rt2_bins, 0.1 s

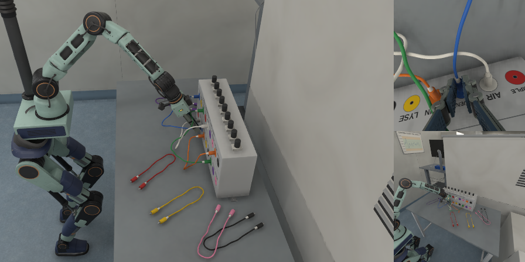R 662 -174 928, 50 0 -87, 1 100 1, 13. Base. Camera 396 -1431 1972, 16 75 -64, 98 -17 5

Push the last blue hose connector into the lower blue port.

0 132 128 128 128 126 127 241 128 128 128
